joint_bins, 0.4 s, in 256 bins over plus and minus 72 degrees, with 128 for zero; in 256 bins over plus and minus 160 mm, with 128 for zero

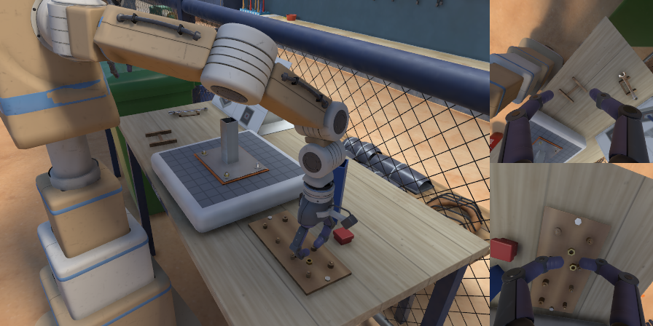R joints 84 68 -122 72 -52 9 -86, 318 -579 44, 0 0 -100, -100 -5 0, 21, tips 0 -19 131, 0 19 131. L joints 114 53 -104 134 -84 14 23, 293 309 252, 0 0 -100, 84 55 0, 57, tips 0 37 146, 0 -36 146. Torso joints 563. Base. Camera -156 -947 599, 54 68 -50, 78 -62 -1

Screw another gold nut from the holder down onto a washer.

128 128 128 129 128 128 129 43 128 128 128 128 128 128 128 128 128 128 128 128 128 115 128 128 128 128 128 128 128 128 128 128
